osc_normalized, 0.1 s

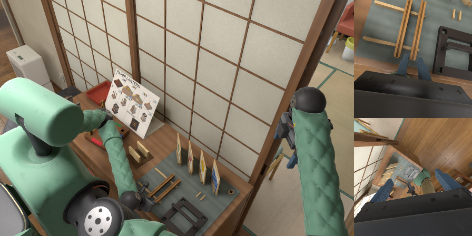R 618 -482 680, 0 0 -100, -67 -75 0, 110. L 402 -57 68, 58 0 -82, 0 -100 0, 24. Camera -52 -600 1392, 53 46 -71, 69 -73 4

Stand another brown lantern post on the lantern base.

[-0.001, 0.002, 0.001, 0.000, 0.000, 0.000, -1.00, -0.004, -0.002, -0.006, 0.000, 0.000, 0.000, 0.55]
